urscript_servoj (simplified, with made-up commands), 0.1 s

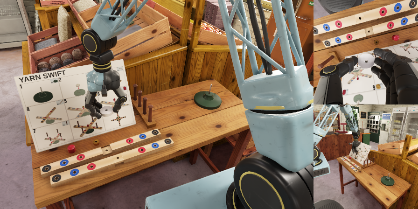R joints -6 30 21 113 -16 40 -41, 610 236 162, 0 0 -100, 21 98 0, 46, tips 0 -34 175, 30 30 178, 0 35 178, -30 29 177. Torso joints 515. Base. Camera -56 326 705, 72 -33 -62, -37 -93 6
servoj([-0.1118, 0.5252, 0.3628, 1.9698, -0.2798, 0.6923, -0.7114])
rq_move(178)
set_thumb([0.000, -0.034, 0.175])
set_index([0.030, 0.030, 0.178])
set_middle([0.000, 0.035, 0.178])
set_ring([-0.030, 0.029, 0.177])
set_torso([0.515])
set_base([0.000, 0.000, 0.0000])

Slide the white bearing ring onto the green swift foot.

servoj([-0.0286, 0.5085, 0.3473, 1.9955, -0.2712, 0.6775, -0.7677])
rq_move(203)
set_thumb([0.000, -0.029, 0.174])
set_index([0.030, 0.030, 0.177])
set_middle([0.000, 0.028, 0.177])
set_base([0.000, 0.000, -0.0001])
